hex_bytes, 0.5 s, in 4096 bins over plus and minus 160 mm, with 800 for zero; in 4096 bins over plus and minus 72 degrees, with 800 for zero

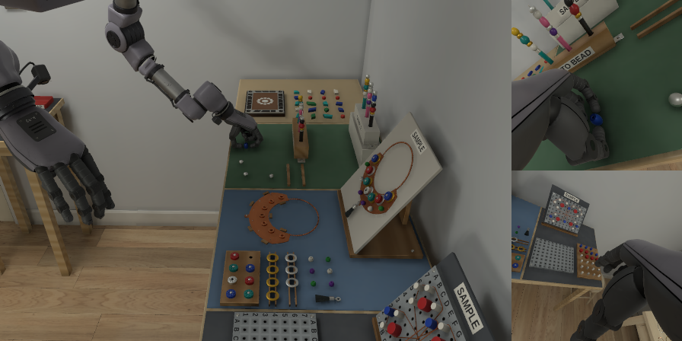R -275 403 551, 0 100 0, 87 0 -49, 96, tips 15 -12 123, 26 105 124, 5 106 125, -16 106 122, -40 102 103. L -40 778 1311, 3 100 0, -98 3 -19, 11, tips 15 -28 108, 22 -64 110, 5 -43 74, -11 -40 66, -27 -38 59. Base. Camera 777, -1 55 83, 100 1 0

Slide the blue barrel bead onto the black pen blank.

800800800800800800000800800800800800800800800800800800800800800800800800800800800800FFA8007C88017ED867802800800800800800800800800800800800800
